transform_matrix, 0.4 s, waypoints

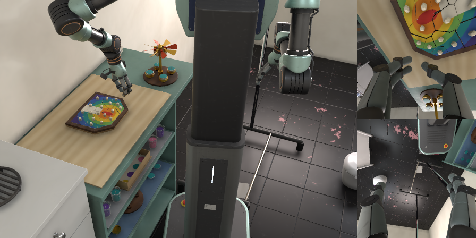R 259 -242 969, 0 0 -100, 0 100 0, 126, tips 0 -75 146, 12 74 147, -12 74 147. L 193 408 914, 1 -16 -99, 67 74 -11, 19, tips 0 19 145, 12 -17 147, -12 -17 146. Base. Camera -1249 35 1955, 77 7 -63, 10 -100 1
right matrix: -1.000 0.000 -0.002 0.259 0.000 1.000 -0.001 -0.242 0.002 -0.001 -1.000 0.969; gripper: 0.126; thumb: 0.000 -0.075 0.146; index: 0.012 0.074 0.147; middle: -0.012 0.074 0.147
left matrix: -0.744 0.668 0.011 0.193 0.658 0.736 -0.162 0.408 -0.116 -0.114 -0.987 0.914; gripper: 0.019; thumb: 0.000 0.019 0.145; index: 0.012 -0.017 0.147; middle: -0.012 -0.017 0.146
base: 0.000 0.000 0.000

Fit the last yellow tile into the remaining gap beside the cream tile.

right matrix: -1.000 0.000 -0.001 0.258 0.000 1.000 0.000 -0.242 0.001 0.000 -1.000 0.969
left matrix: -0.742 0.670 0.002 0.212 0.660 0.732 -0.170 0.305 -0.115 -0.125 -0.985 0.956; thumb: 0.000 0.019 0.146; index: 0.012 -0.018 0.147; middle: -0.012 -0.017 0.147
